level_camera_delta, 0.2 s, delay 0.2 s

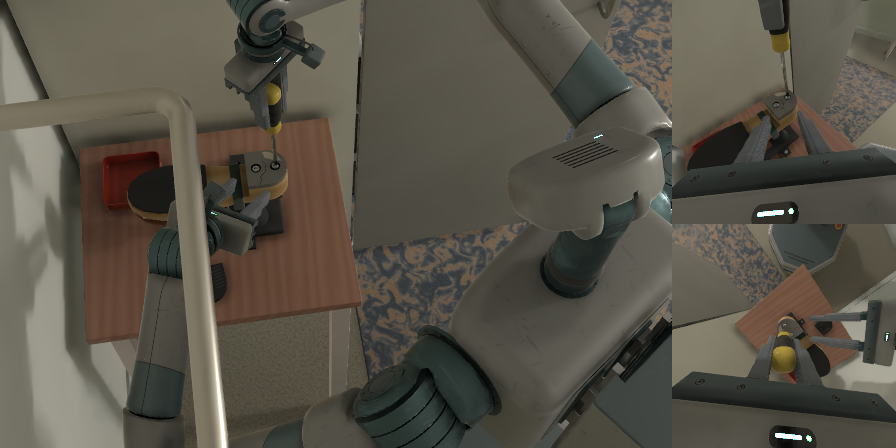R -93 1239 858, 1 100 0, -61 1 -79, 31. L -138 1368 784, 30 60 74, 93 0 -38, 50. Base. Camera 1586, 1 88 47, 100 -1 0

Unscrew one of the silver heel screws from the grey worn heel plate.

R500500500500559500469 L500500500 B500500500
